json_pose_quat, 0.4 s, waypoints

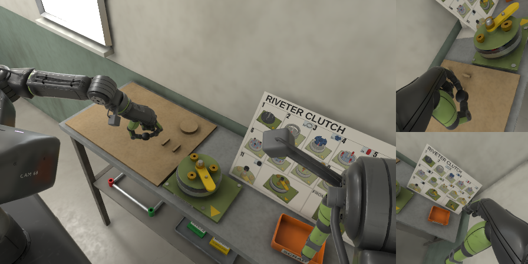R 357 -338 382, 0 0 -100, 100 0 0, 96, tips 15 -12 123, 21 106 124, 4 106 125, -13 107 122, -28 104 102. L 444 202 95, -1 0 -100, -87 50 1, 11, tips 17 -28 107, 18 -64 108, 6 -45 63, -10 -43 56, -22 -42 51. Base. Camera 79 -305 736, 56 44 -70, 67 -74 7
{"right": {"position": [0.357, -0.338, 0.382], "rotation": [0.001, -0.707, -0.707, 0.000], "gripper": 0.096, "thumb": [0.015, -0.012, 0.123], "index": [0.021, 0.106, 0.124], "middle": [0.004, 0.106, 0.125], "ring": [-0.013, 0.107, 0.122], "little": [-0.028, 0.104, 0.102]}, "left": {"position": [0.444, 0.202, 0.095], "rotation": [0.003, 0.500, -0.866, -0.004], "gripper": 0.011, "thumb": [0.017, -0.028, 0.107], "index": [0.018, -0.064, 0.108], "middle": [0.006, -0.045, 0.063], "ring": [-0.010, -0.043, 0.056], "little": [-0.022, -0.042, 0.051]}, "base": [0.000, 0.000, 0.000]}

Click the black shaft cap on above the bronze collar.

{"right": {"position": [0.357, -0.339, 0.382], "rotation": [0.002, -0.707, -0.707, 0.000]}, "left": {"position": [0.475, 0.046, 0.126], "rotation": [-0.001, 0.500, -0.866, -0.005], "gripper": 0.000, "thumb": [0.018, -0.035, 0.104], "index": [0.020, -0.055, 0.104], "ring": [-0.010, -0.043, 0.055], "little": [-0.021, -0.041, 0.051]}}
